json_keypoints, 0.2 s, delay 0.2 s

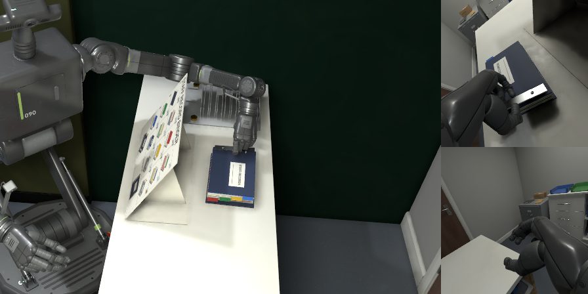R 589 -206 201, 46 71 -53, 89 -35 29, 35, tips 15 22 124, 24 72 125, 7 72 125, -10 40 66, -21 39 60. L 428 510 48, -10 -6 -99, -74 67 3, 5, tips 17 -33 106, 18 -61 109, 6 -45 63, -10 -43 55, -22 -42 50. Base. Camera 1427 -524 1383, -53 51 -68, 63 77 9
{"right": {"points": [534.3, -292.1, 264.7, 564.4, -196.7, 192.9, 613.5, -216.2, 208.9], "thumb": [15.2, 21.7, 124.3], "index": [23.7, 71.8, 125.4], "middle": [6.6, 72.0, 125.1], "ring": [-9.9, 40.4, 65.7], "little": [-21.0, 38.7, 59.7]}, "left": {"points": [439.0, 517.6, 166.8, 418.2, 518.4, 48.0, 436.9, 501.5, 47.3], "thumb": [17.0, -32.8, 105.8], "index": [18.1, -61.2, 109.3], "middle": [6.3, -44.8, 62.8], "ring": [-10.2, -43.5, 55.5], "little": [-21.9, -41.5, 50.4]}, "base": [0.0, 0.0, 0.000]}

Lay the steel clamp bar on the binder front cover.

{"right": {"points": [534.3, -292.2, 264.5, 564.6, -196.7, 192.9, 613.5, -216.2, 208.8], "thumb": [15.3, 21.8, 124.3], "index": [23.5, 72.1, 125.4], "middle": [6.6, 72.4, 125.1], "ring": [-9.9, 40.9, 64.8], "little": [-20.7, 38.6, 59.8]}, "left": {"points": [441.4, 519.1, 159.2, 420.2, 516.4, 40.7, 435.0, 502.9, 40.1], "thumb": [16.9, -35.9, 104.5], "index": [19.1, -55.2, 105.6], "middle": [6.3, -44.8, 62.7], "ring": [-10.3, -43.7, 55.3], "little": [-21.5, -41.5, 50.4]}, "base": [0.1, 0.0, 0.000]}
